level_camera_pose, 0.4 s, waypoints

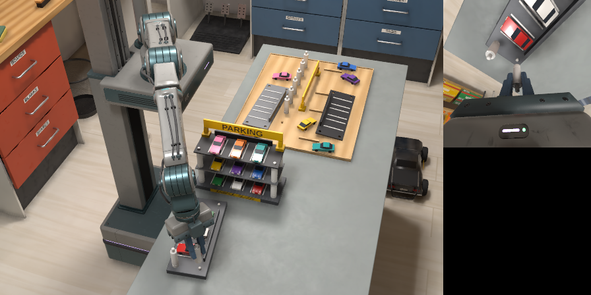R -108 1121 834, 13 97 -20, 85 0 53, 17. Base. Camera 2041, -3 67 74, 100 4 0
R473780458513597480585500553017 B500500500

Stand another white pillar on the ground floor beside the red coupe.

R473782459513597479585500553000
